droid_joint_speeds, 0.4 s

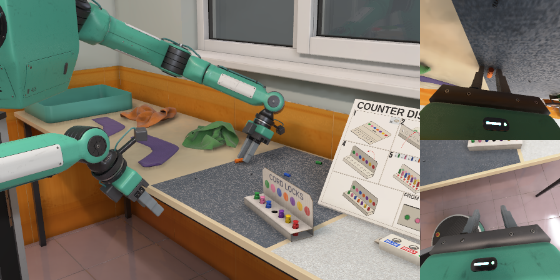R joints 15 59 -46 130 -138 52 12, 444 -189 114, 42 46 -78, 74 -68 0, 49. L joints 54 45 -71 53 96 -95 -141, 567 432 16, -45 -32 -83, 58 -81 0, 28. Torso joints 678. Camera 766 -1111 552, -19 94 -29, 98 19 -2

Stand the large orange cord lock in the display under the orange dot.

[0.00, 0.00, 0.00, 0.00, 0.00, 0.00, 0.00, 0.55, 0.00, 0.01, 0.01, 0.02, 0.00, 0.01, 0.01, 0.75, 0.000]
